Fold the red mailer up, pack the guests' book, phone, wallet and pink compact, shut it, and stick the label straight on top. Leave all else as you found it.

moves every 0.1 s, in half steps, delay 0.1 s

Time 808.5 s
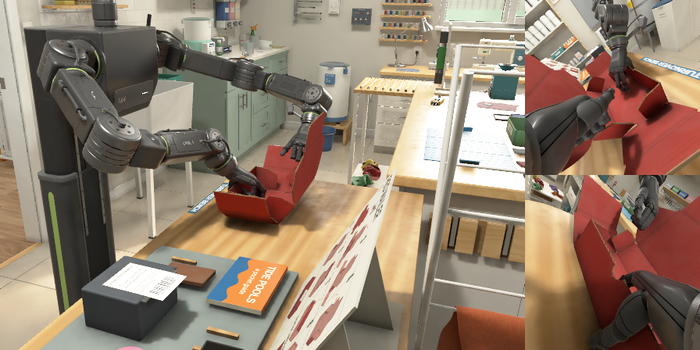C520 R490628550502600501596498529067t513498605i520578605m506577604r492534554l482533549e425567481 L527610582492600502532501595000t549417566i519456562m504457564r490459561l475461554e487558652

Lt497499499m500500499r500500499
Li500500499m500500499
Li500500499m500500499r500500499
hold
Li500500499m500500499
Lr500500499
Lt507503502i500503500m500502499r500502499l500501498
hold
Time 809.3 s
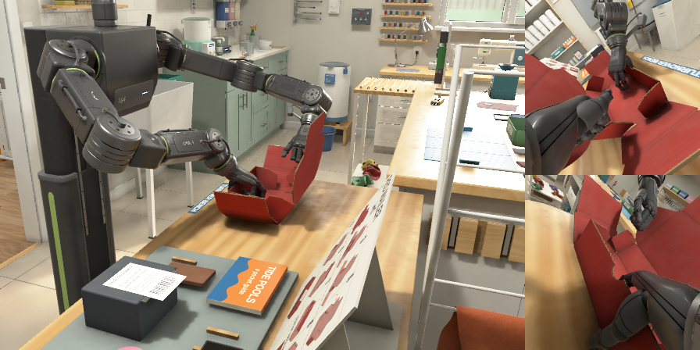C520 R490628550502600501596498529067t513498605i520578605m506577604r492534554l482533549e425567481 L527611582492600502532500595000t547417565i519456560m504457562r490459559l476461553e487558652

Ll500501498
Lt504502501
hold
L500506500
L500514500
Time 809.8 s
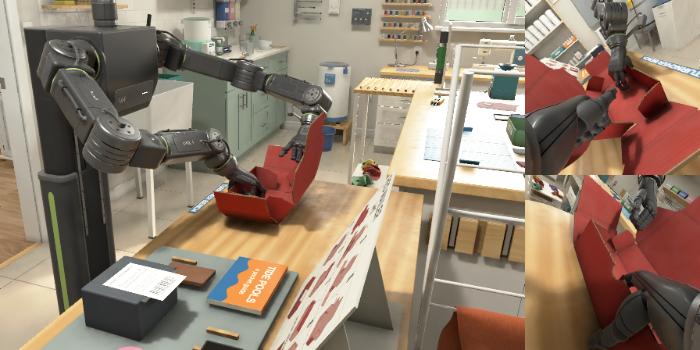C520 R490628550502600501596498529067t513498605i520578605m506577604r492534554l482533549e426567481 L527611582492600502532500595000t554420567i519459560m504458561r490461558l476462551e487558652

L500520500
L501522498
L498522499
L497522500
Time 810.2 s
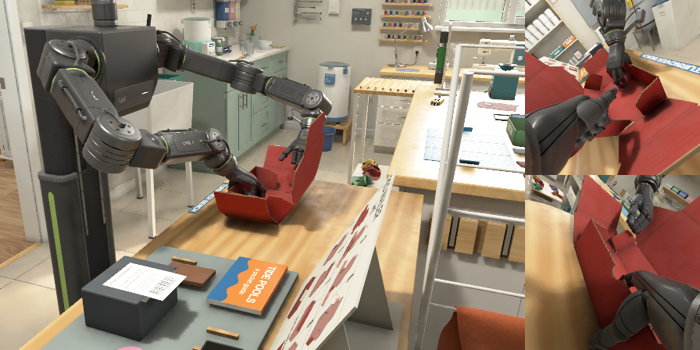C520 R490628550502600501596498529067t513498605i520578605m506577604r492534554l482533549e425567481 L527614582492600502532500595000t554420567i519459560m504458561r490461558l476462551e486559651

L492518501
L485516504502500501500m500500501
L480516503m500500502
L479516502m500499503
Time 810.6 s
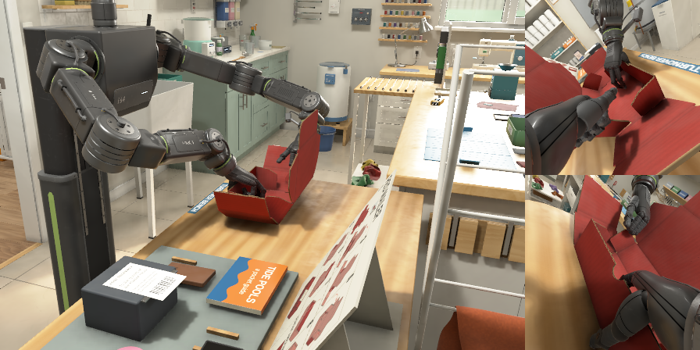C520 R490628550502600501596498529067t513498605i520579605m506578604r492534554l482533549e426567481 L525615582492600501532501595000t554420567i519459560m504459560r490461558l476462551e486561652

R498516496 L479516502
L478516503m500499504
L479516502
L480516503
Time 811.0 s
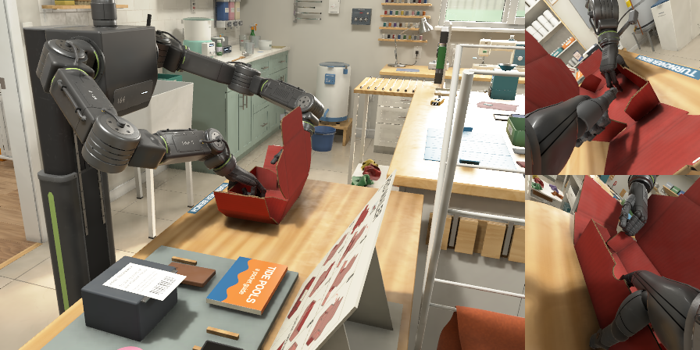C520 R490628550502600501596497529067t513498605i520579605m506578604r492534554l482533549e426567481 L520617583492600501532501595000t554420567i519459560m504458562r490461558l476462551e484562656

L480516503m501500502
L480516503
L479518502m500500499r500501500
L480520503
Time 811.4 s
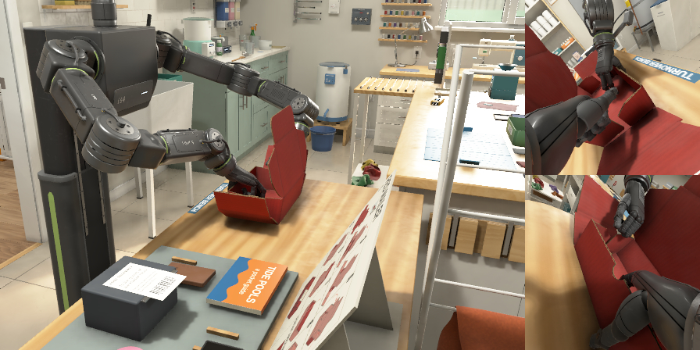C520 R490628550502600501596497529067t513498605i520579605m506578604r492534554l482533549e425567481 L517618583493600501532501595000t554420567i519459560m505458564r490461558l476462551e484562658

L482520501m500500498
L482520501
L484518501
hold
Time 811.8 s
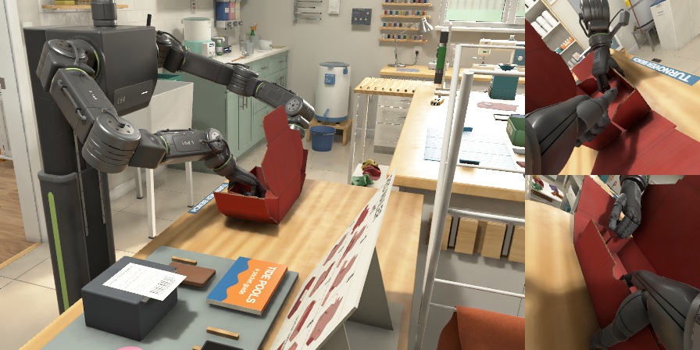C520 R490628550502600501596497529067t513498605i520579605m506578604r492534554l482533549e426567481 L515619583493600501531502595000t554420567i519459560m505458562r490462558l476462551e483563660

hold
hold
hold
hold
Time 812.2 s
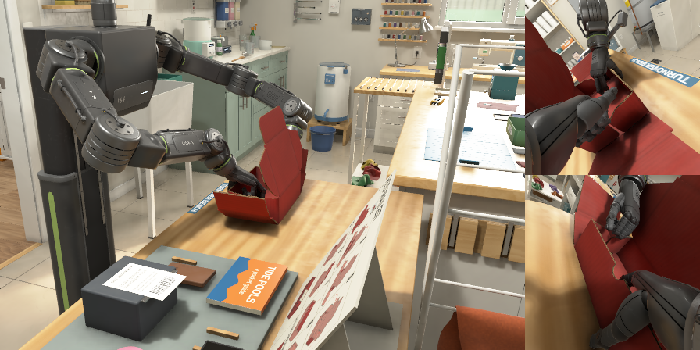C520 R490628550502600501596497529068t513498605i520579605m506578604r492534554l482533549e426567481 L513619583493600501531502595000t554420567i519459560m505458562r490462557l476462551e482564661

L497516500503500500500r500499501
L494518501502500497500e500498503
L493520500504500495500
L493518500504500495500
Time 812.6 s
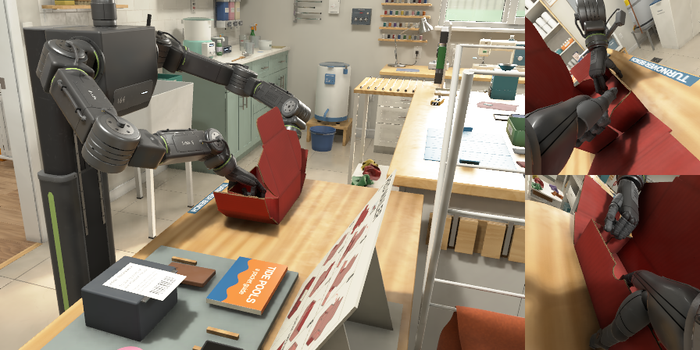C520 R490628550502600501596497529068t513498605i520579605m505578604r492534554l482533549e426567481 L512620583496600500531501595000t554420567i519459560m505458562r490461557l476462551e482563662

Lr500500502
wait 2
L499514502r500500502
L500518500
L500520500
hold
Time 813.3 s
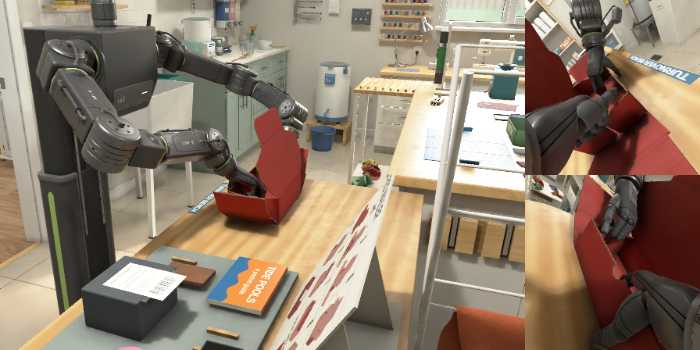C520 R490628550502600501596497529068t513498605i520579605m506578604r492534554l482533549e426567481 L512621583498600499531501595000t554420567i519459560m505458562r490461557l476462551e482563663

L500522503r500500503
R500518497
Lr501500503
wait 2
L502522501r500499502
R503500500499500502500
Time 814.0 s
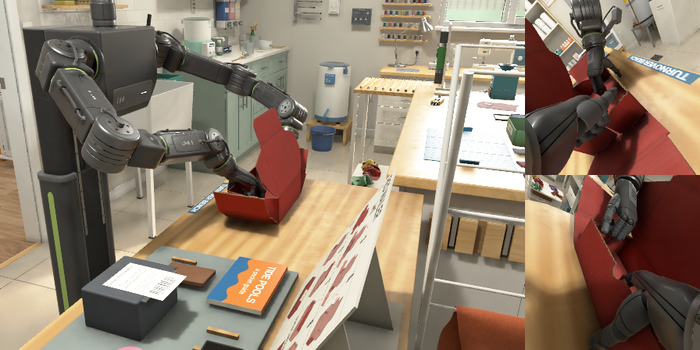C520 R490628550503600501596497529068t513498605i520579605m505578604r492534554l482533549e426567481 L512621583498600499531502595000t554420567i519459559m505458562r490462558l476462551e481563663

R500492497498500506500 L502524501
R495476496498500509500 Li499500501
R491448496498500509500i500501501m500503501
R487420498498500506500i500501500m500503500r500500501l500500501
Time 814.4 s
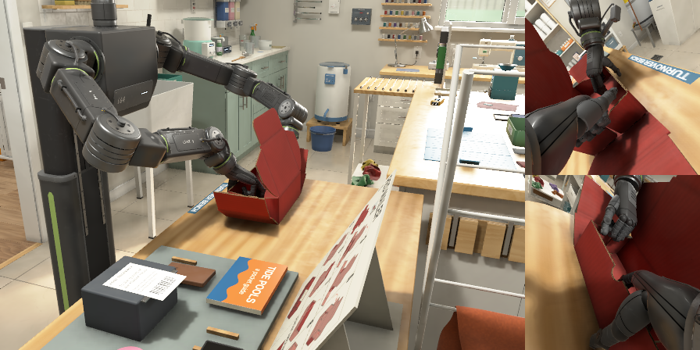C520 R489625550500600500596500529067t513498605i520579605m506577605r492534554l482533549e426565480 L512621583498600498531502595000t554420567i519459559m505458562r490461558l476462551e481564663

R488402499499500504500e509446484 L500522503r501500502
R489396502e508444483
R494408498504498491500e491458478
R498424493507496478500e473474472 Li500499502
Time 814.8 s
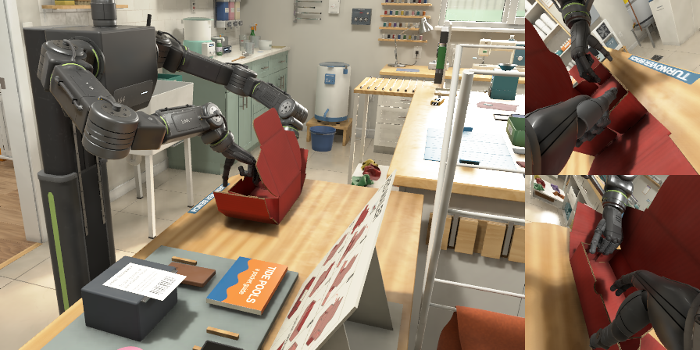C520 R487608549499600500596501529069t513498605i520580605m506580605r492534555l482533550e426556477 L512621582498600499532502595000t554420567i518459559m505458562r490461558l476462551e482563663

R501450486511496466500
R503472482514496458500 Lr501501501
R507488480516494455500 Li500500502
R507492480516494455500
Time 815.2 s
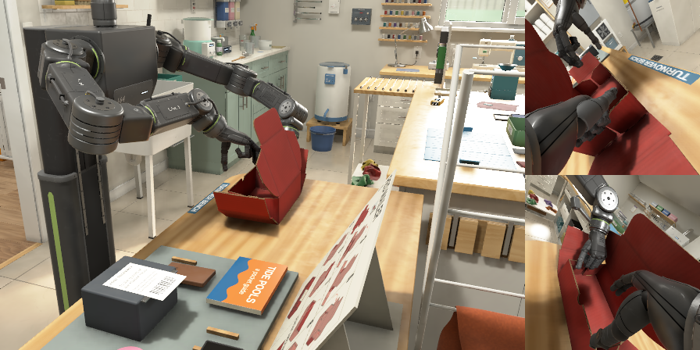C520 R487599548517598506594482530069t513498605i520580605m506580605r492534555l482533550e420556473 L512621582498600499532502595000t554420567i518458559m505458562r490461558l476462551e482563663

R507492480517494453500
R510490480515494456500
R526482479510496470500 Li500500502r500500502
R546472479505498484500
